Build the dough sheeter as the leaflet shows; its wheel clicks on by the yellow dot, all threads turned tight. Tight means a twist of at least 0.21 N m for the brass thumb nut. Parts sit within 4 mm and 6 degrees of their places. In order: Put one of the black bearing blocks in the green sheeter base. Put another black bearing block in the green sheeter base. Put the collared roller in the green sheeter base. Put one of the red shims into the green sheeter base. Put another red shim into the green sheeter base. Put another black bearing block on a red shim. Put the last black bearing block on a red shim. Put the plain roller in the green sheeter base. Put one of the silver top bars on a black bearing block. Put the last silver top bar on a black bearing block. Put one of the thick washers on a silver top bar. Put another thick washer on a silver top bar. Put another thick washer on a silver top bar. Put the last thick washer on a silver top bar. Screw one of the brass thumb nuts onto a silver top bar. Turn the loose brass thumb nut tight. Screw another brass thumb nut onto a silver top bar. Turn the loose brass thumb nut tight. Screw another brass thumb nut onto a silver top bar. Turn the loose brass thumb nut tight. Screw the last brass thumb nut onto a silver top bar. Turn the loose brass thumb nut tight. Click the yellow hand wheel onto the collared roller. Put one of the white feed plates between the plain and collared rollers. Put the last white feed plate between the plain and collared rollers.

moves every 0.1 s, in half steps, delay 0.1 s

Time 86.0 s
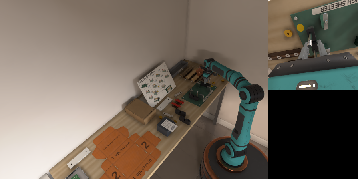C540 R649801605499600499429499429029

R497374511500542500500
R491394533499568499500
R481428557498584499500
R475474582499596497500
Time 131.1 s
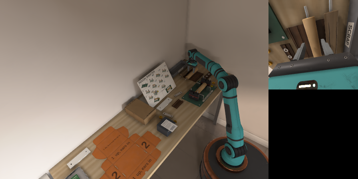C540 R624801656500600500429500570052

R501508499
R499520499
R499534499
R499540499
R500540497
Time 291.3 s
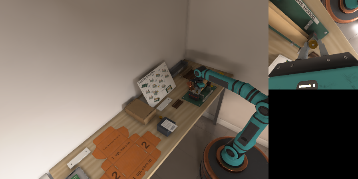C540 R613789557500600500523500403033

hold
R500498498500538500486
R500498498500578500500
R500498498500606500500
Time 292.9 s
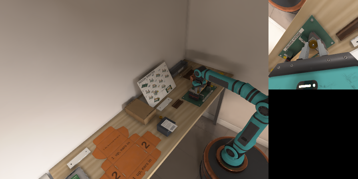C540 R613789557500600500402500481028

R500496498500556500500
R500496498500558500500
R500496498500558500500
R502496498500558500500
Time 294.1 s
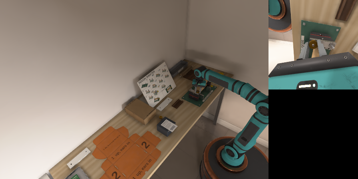C540 R613789557500600500407500538028

R502498499500508500500
R502498499500514500500
R502498499500516500500
hold
hold
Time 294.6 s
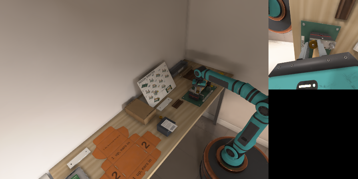C540 R613789557500600500409500541028

hold
R501498497500504500510
R501498497500504500506
hold
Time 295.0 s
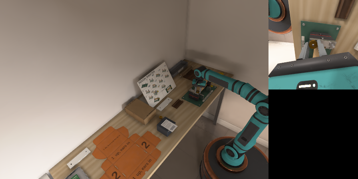C540 R613789557500600500410500543036

hold
R502494499
R502478499
R496462497500498500500
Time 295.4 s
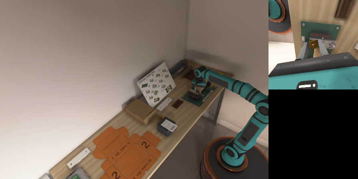C540 R613789557500600500410500544034

R476454487501488502500
R449460474500474500507
R419480458500452500500
R394504449500430500500
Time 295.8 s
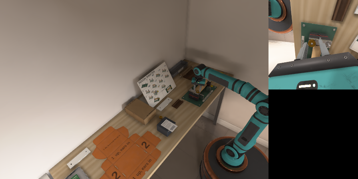C540 R609782556500600500408500538041

R383522444500410500500
R380530441500396502500
R380534441500386502500
R381536442500380502500
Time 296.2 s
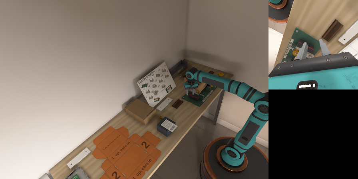C540 R590785547501600500400501490041

R383534442499376502500
R385534443499376502500
R387534444499376502500
R387534446499376501500
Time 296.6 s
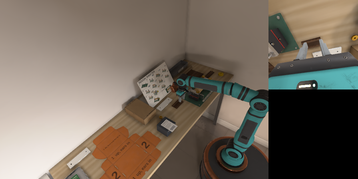C540 R569791537500600501433501426041

R384534444498376501500
R383534443498378501500
R380536441498382502500
R381536442498390502500
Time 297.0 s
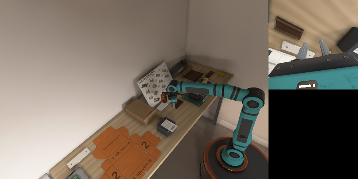C540 R549797528501600500502500400041

R383536444498404502500
R389538447499418502500
R415540460499442502500
R446538473499464502500
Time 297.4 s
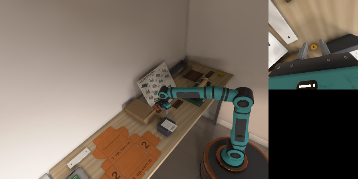C540 R528804518501600500559500419041

R476526487
hold
R500502500
R500498500500500500500
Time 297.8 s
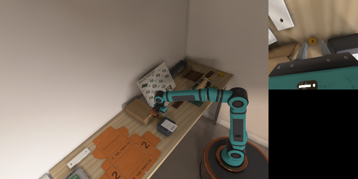C540 R521810514500600500571500429041

hold
R501500501
R501510501
R500522503
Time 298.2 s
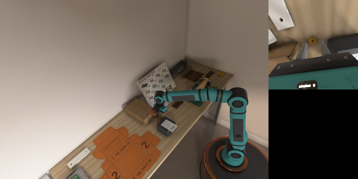C540 R521810514500600500571500429041

R500530503
R500530503
R501522501
R501514499
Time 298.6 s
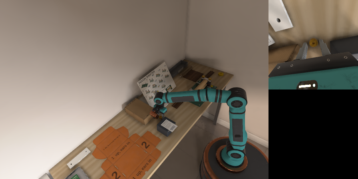C540 R520814515500600500571499429041

hold
hold
hold
R503498500501500501482
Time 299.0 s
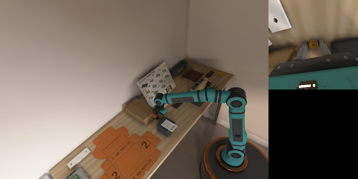C540 R520817515500600500571499429041

hold
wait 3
R500498500500500500493
R500498500500500500504
hold
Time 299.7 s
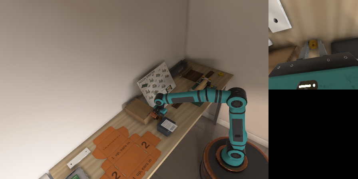C540 R521817515500600500571500429029

hold
R503498500
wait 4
R503498500
hold
hold
R504478501
R511460506500498500500
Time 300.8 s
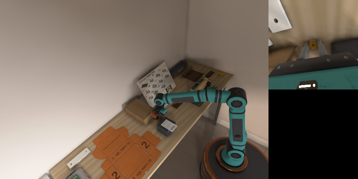C540 R521817515500600500571500429029

R538446524500490500500
R566444544500482500500
R594446563500472500500
R607448571500466500500
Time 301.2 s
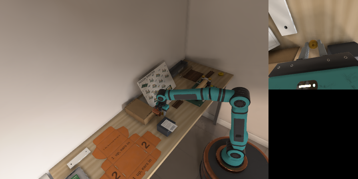C540 R528808520500600500576500435029

R614452575502460499500
R616454576502454499500
R616454577502450499500
R617452577501448497500
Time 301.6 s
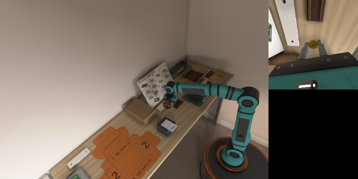C540 R547800533499600500590501455029

R616452577502448499500
R617452577502448499500
R616452577502448499500
R616452576502450498500
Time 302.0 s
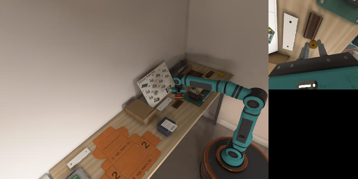C540 R567792547499600500599501486029

R617452576502452498500
R616454577500456498500
R613456575500462498500
R603462568500470498500
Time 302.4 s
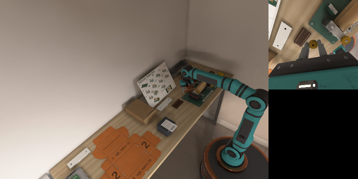C540 R587784560499600500599501514029

R580480552502478498500
R554500534
R527508515
R511506505501498498500
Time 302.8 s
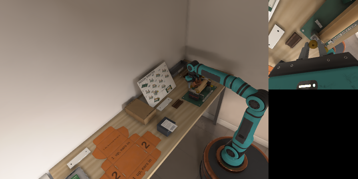C540 R601782569499600500596501527029

hold
hold
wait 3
R499496496
hold
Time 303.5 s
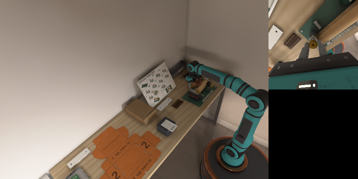C540 R601782570500600500596500527029

hold
hold
R501506496
R501514496
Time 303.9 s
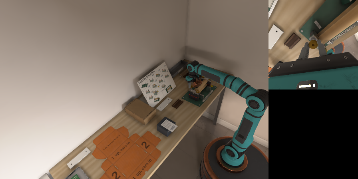C540 R601782570500600500596500527029

R501518496
R501518496
R501518496
R501518496
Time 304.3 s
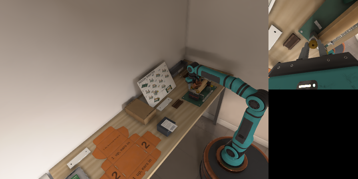C540 R601786569500600500596500527029

R501512498
R501506498
R501502498
hold
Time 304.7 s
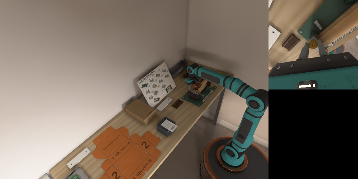C540 R601788569500600500596500527029

hold
R501498498502546501500
R501498498502590501500
R500498498500624500500
R500498498500632500500
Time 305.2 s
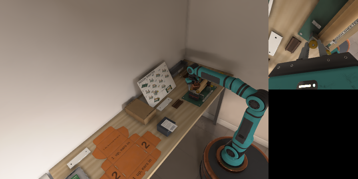C540 R601788569500600500600500505029

R500498498500634500500
R501498497500634500500
R501498497500632500500
R500498497500632500500
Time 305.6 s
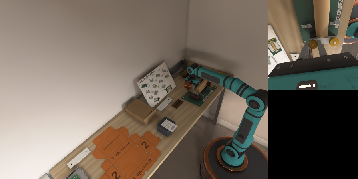C540 R601788569500600500572500431029

R499498497500632500500
R501498498500634500500
R500498498500634500500
R500498498500634500500
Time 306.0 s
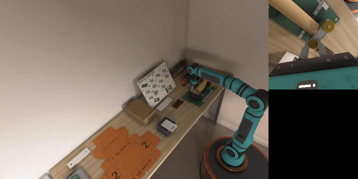C540 R601788569500600500500500400029

R502498498500632500500
R501498497500632500500
R500498497500632500500
R500498497500634500500
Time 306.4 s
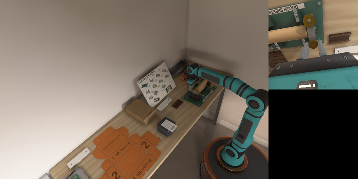C540 R601788569500600500428500431029

R499498497500634500500
R501498496500634500500
R501498496500632500500
R500498496500632500500
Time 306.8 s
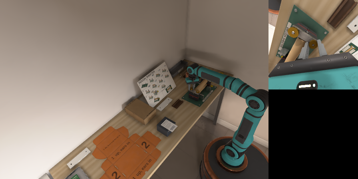C540 R601788569500600500400500505029

R499498496500632500500
R501498497500634500500
R500498497500634500500
R500498497500634500500
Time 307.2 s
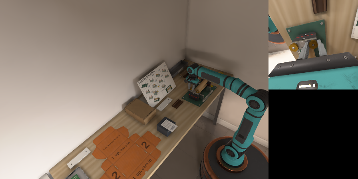C540 R601788569500600500435500576029

R499498497500632500500
R499498498500632500500
R500498498500614500500
R500498498500586500510
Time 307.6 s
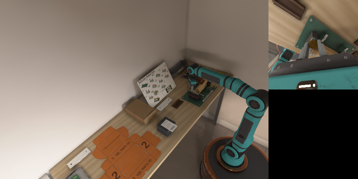C540 R601788569500600500510500599029

R499498498500524500505
R501498497498452501500
R501498497498398501500
R501498497500374500500
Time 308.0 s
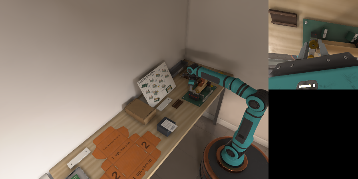C540 R601789569500600500534500594034

R502498498502368500500
R502498498502366500500
R501498496500366500500
R501498498500368500500
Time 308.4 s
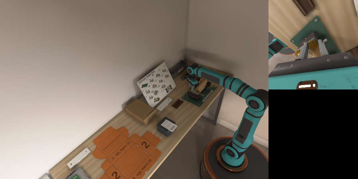C540 R601789569500600500458500591034

R500496497500368500500
R501496499501368501500
R502496496501366502500
R503498497500366500500
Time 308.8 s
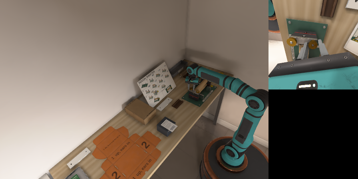C540 R601789569500600500405500532034

R502498498500366500500
R500498498500368500500
R501498498500368500500
R501498498500368500500
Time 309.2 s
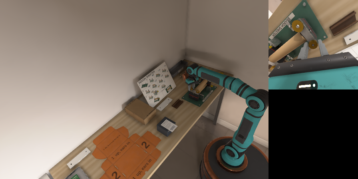C540 R601789569500600500412500453034

R501498498500366500500
R502498499498366501500
R501496497498366501500
R501496498500368500500
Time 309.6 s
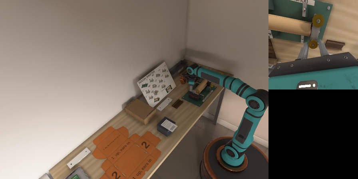C540 R601789569501600500474500404034

R502498498500368500500
R502498498500368500500
R501498498500368500500
R499498497500368500500
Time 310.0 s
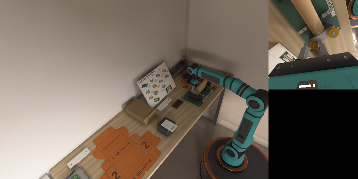C540 R601789569500600500551500414034

R500498497500366500500
R500498497500366500500
R501496497500376500500
R502496498500402500500
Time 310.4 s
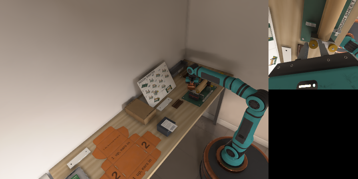C540 R601789569500600500598500479034

R502496498500434500500
R502498498500466500500
hold
hold
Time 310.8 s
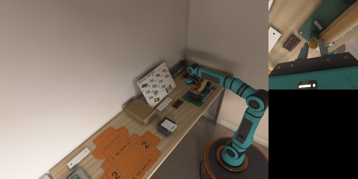C540 R601789569500600500597500526034

hold
R501498498500546500490
R501498498500590500500
R500498498500624500500
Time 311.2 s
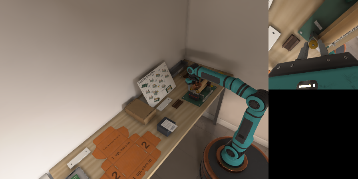C540 R601789569500600500598500521029

R500498498500632500500
R500498498500634500495
R499498498500634500500
R501498497500632500500
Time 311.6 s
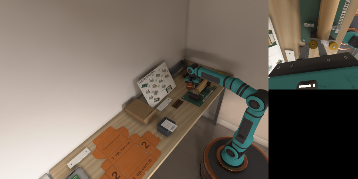C540 R601789569500600500585500447028

R500498497500632500500
R499498497500632500500
R499498497500634500500
R500498498502634500500
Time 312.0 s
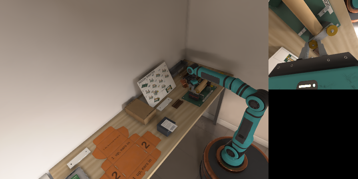C540 R601789569500600500520500402028

R500498498502634500500
R502498498502632500500
R501498497500632500500
R500498497500632500500
